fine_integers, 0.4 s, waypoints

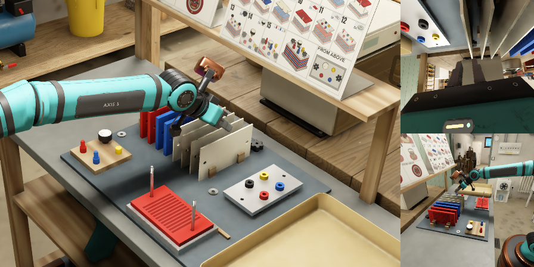R 789 -123 172, 71 -11 -70, 5 99 -11, 22. Base. Camera -331 -1087 1146, 60 56 -56, 71 -71 5
78944,-12311,17165,29,23461,-1518,2238,0,0,0

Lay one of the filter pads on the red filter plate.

80788,-11841,14934,696,24430,-313,2238,3,12,1
